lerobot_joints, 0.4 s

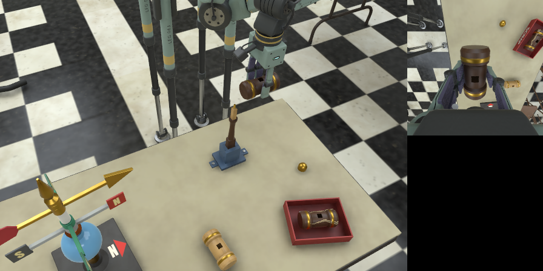R joints -51 113 65 112 59 102 22, 605 -82 1035, 0 0 -100, 100 -3 0, 43. Torso joints 617. Base. Camera 1127 -529 1657, -55 30 -78, 46 89 1
{"j1.pos": -51.1, "j2.pos": 112.9, "j3.pos": 65.4, "j4.pos": 112.3, "j5.pos": 58.8, "j6.pos": 102.0, "j7.pos": 22.1, "grip.pos": 36, "t1.pos": 616.8, "forward.pos": 0.0, "left.pos": 0.0, "turn_left.pos": 0.0}

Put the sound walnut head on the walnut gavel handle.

{"j1.pos": -47.5, "j2.pos": 114.2, "j3.pos": 66.6, "j4.pos": 111.4, "j5.pos": 58.4, "j6.pos": 100.9, "j7.pos": 19.7, "grip.pos": 28, "t1.pos": 616.8, "forward.pos": 0.0, "left.pos": 0.0, "turn_left.pos": 0.0}
